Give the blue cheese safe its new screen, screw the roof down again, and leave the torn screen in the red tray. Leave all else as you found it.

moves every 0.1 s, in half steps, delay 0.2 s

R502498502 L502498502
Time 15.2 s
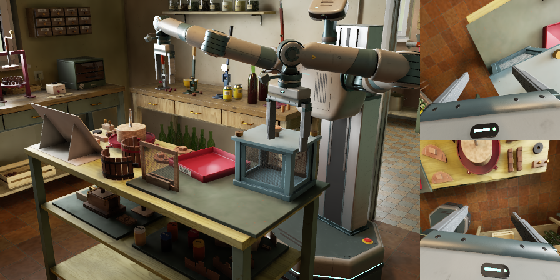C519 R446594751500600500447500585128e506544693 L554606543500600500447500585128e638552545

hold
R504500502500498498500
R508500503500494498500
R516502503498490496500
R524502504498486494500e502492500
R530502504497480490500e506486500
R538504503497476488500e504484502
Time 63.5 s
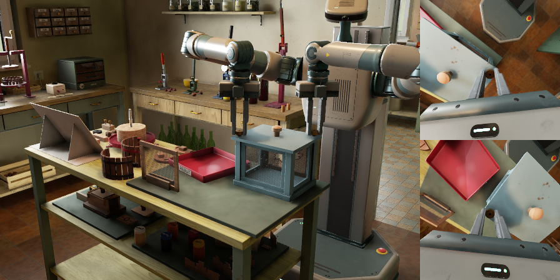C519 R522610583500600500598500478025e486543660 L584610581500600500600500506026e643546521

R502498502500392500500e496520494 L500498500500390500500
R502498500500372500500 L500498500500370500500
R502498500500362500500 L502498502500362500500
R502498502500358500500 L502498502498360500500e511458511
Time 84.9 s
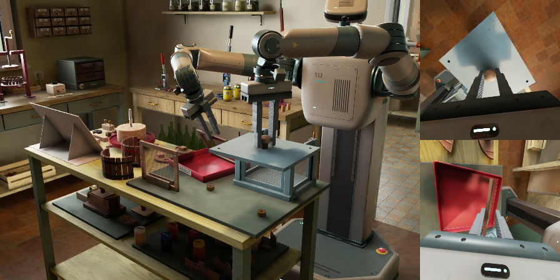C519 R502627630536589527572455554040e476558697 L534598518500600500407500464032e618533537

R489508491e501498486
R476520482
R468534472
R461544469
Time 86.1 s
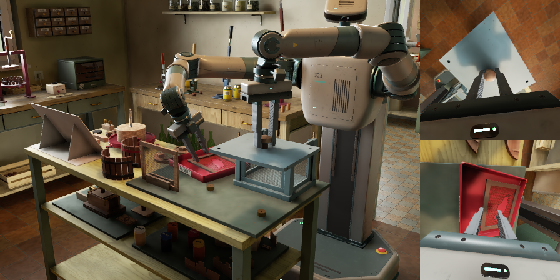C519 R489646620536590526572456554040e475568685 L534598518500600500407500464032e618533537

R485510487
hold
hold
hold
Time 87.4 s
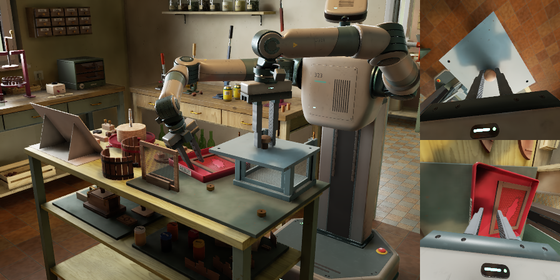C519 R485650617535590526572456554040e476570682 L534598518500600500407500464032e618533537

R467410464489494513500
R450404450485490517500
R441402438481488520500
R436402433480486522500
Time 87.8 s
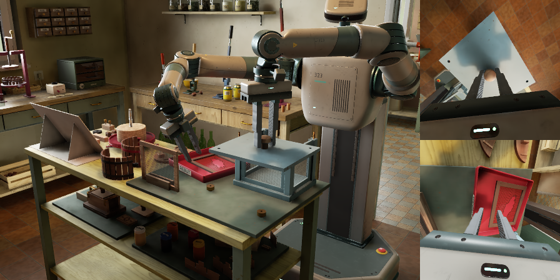C519 R480637613530593522572463558040e477562681 L534598518500600500407500464032e618533537

R434402431480486524500
R430404427480486526500
R428410423478486526500
R421430418478486524500
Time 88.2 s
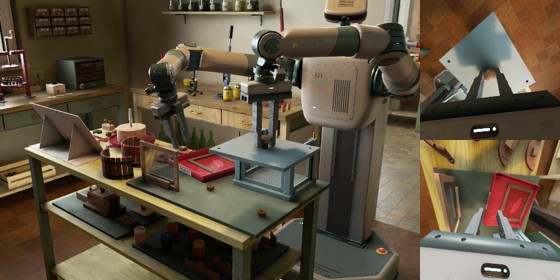C519 R469621601517598513571479567040e479554675 L534598518500600500407500464032e618533537

R421450416480488524500e523480438
R436482431483490519500e518494444
R456504451489492515500
R476512476493496509500
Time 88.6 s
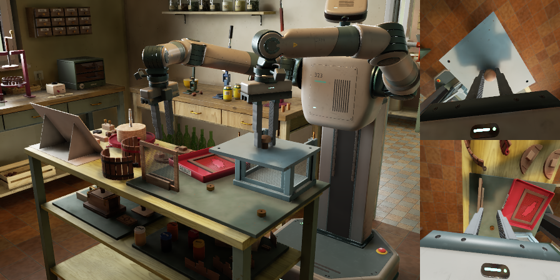C519 R456612588504600503568495573040e482550667 L534598518500600500407500464032e618533537

hold
hold
hold
hold
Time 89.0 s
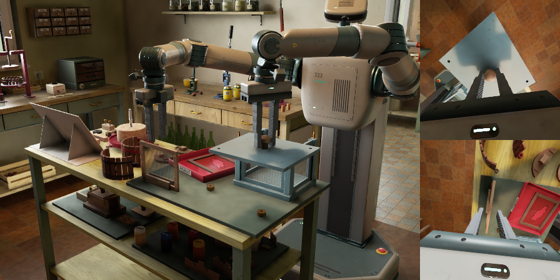C519 R453614585500600500567500575040e483550665 L534598518500600500407500464032e618533537

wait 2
R504510500
R504524500
R504538500
R502542500
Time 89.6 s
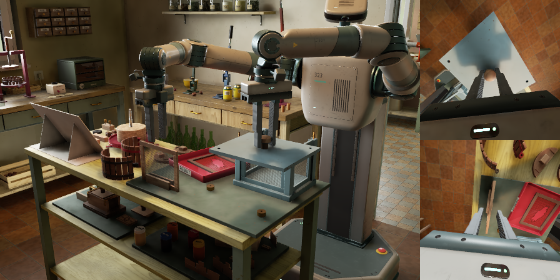C519 R453615584500600500567500575040e482551665 L534598518500600500407500464032e618533537

R502540500
R504536500
R504524502
hold
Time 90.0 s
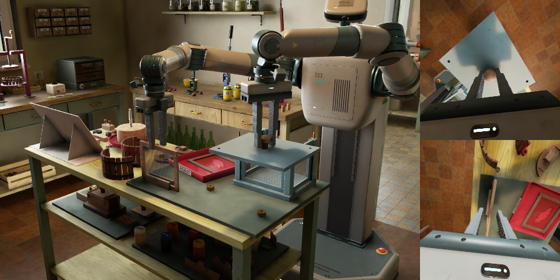C519 R453622584500600500567500575040e481555665 L534598518500600500407500464032e618533537

hold
hold
hold
R502496500500500500460
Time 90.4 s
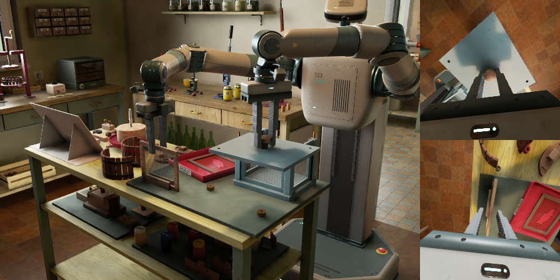C519 R453625584500600500567500575040e481556666 L534598518500600500407500464032e618533537

hold
hold
hold
R504498502
hold
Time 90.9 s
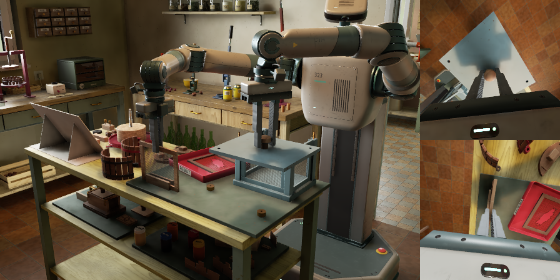C519 R453625584500600500567500575007e481556665 L534598518500600500407500464032e618533537

hold
hold
R502476500
R502454500
R504430500
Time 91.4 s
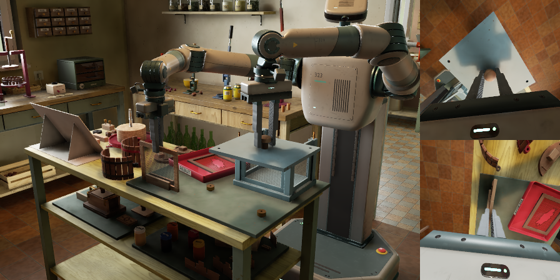C519 R453624584500600500567500575007e481556665 L534598518500600500407500464032e618533537

R510416501
R530408502504500498500
R556406504506500496500
R585406503510498495500
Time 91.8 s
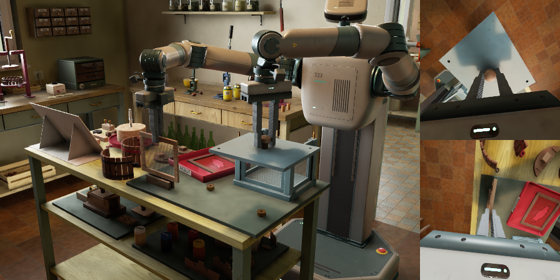C519 R454612584501600500567500575007e483550665 L534598518500600500407500464032e618533537

R603408504511498493500e525446482
R613408505511498491500
R615408505511500491500
R615410505513500491500
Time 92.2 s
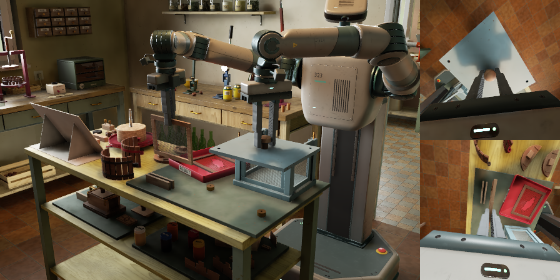C519 R469597584504600506566493575007e486541663 L534598518500600500407500464032e618533537

R615410505513498491500e540436471
R617412505513498491500e550422472
R619412507511498491500e554416474
R623420506511500491500e552428474
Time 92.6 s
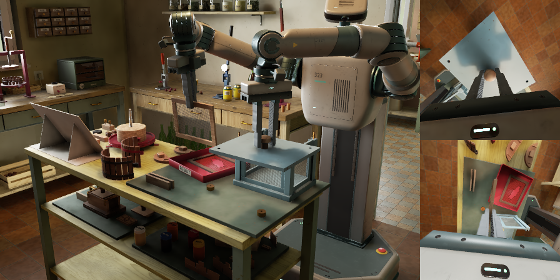C519 R487583585509599513565485575007e492530660 L534598518500600500407500464032e618533537

R627428506511500491500e556432471
R633448506513500491500e552444470
R637466505513500491500e546458468
R643484507513498489500e538474467
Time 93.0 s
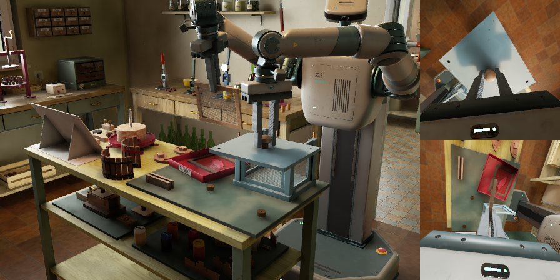C519 R508571586513597519564477574007e500518657 L534598518500600500407500464032e618533537

R643498507513498489500
R643506507511500489500
R643512505511500491500
R643516505511500491500
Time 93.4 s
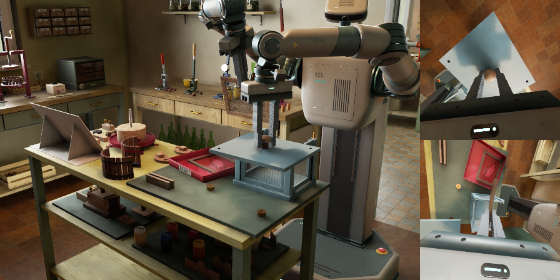C519 R531570586518595526562468572007e506513653 L534598518500600500407500464032e618533537

R637518505511498491500e534498453
R607526506509500491500e525504460
R573528504
R536524503
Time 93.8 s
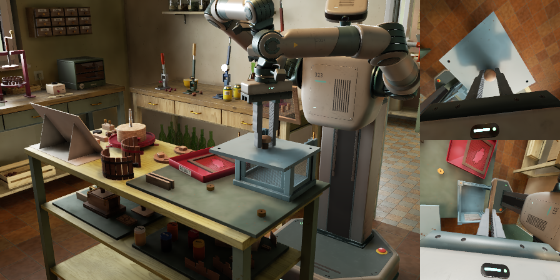C519 R553573587522592533560461570007e512512646 L534598517500600500407500464032e618533537

hold
hold
hold
hold
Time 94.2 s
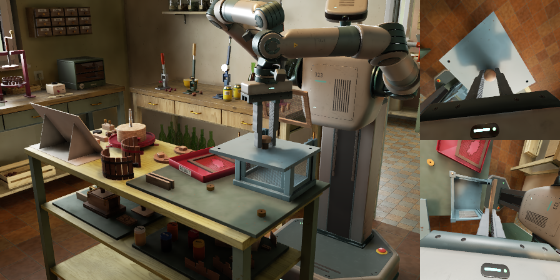C519 R557576587524591533559459569007e512513645 L534598518500600500407500464032e618533537

hold
hold
R500500504
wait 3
R500512504500498500500
R500526506
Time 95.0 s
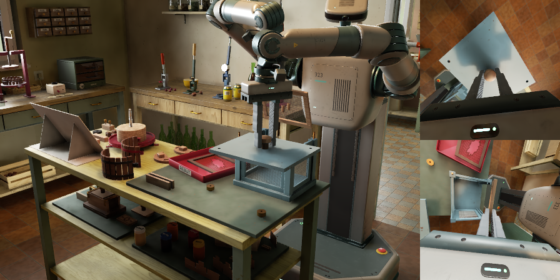C519 R557577587524591533559459569007e512513645 L534598518500600500407500464032e618533537

R500536506
R500536504
R502530502
R502522502
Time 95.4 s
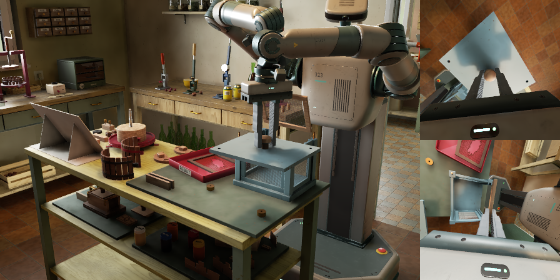C519 R557582587524591534559459570007e510515644 L534598517500600500407500464032e618533537

R502514500
R504508498500502502500
R506504496
R508500493502504502500
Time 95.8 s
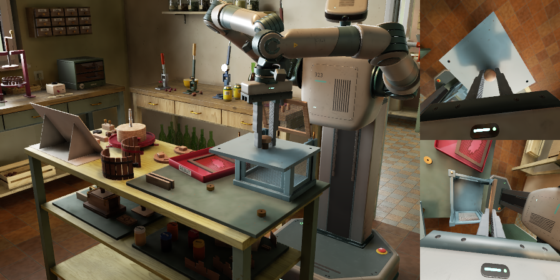C519 R557585587524591534559459570007e510517643 L534598518500600500407500464032e618533537

R506500496
R504502500500502500500
R500504504498502498500
R496504506496500496500
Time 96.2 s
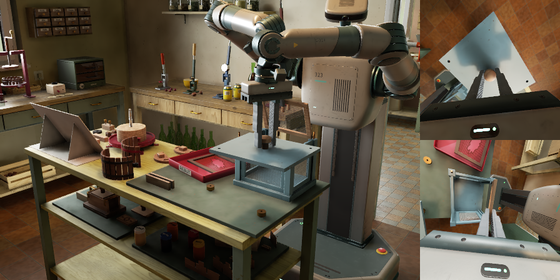C519 R558586586524591534560459568007e511517642 L534598517500600500407500464032e618533537

R492502505496500494500
R492500503496498496500
R496498506492498501500
R503496510489498507500e500482520
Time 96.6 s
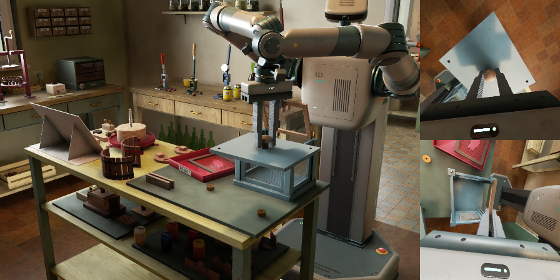C519 R557586587526591532559459569007e508518644 L534598518500600500407500464032e618533537

R512494519479498516500e505460538
R520492528472500522500
R527490534466500529500
R529492538464500529500
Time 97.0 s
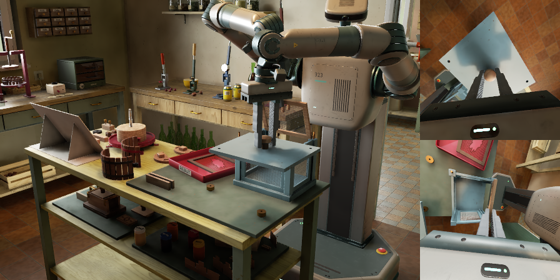C519 R559586589521595524561468572007e509513650 L534598518500600500407500464032e618533537

R531494538466500529500
R531496536470498526500
R522498526479498520500
R513498517
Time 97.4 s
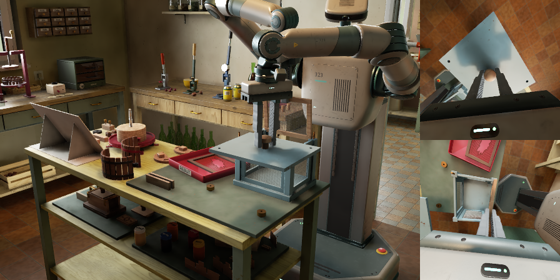C519 R563585595505600505565493576007e512502660 L534598518500600500407500464032e618533537

hold
hold
hold
hold
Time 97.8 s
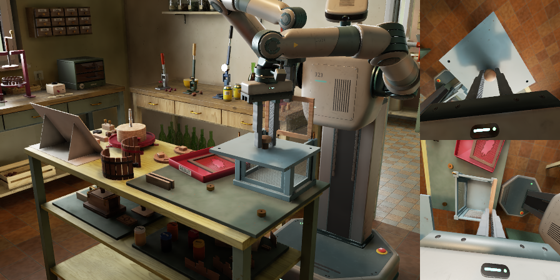C519 R565585596500600500564500577007e514499662 L534598517500600500407500464032e617533537

hold
R502516504e500504494
R502538504e497510486
R502562504e494520476
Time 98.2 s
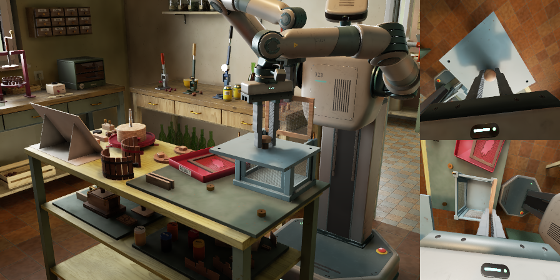C519 R565586597500600500564500577007e514499662 L534598518500600500407500464032e618533537

R502576502e491526467
R502586502e489532463
R502588502e491532459
R502590504e491534459
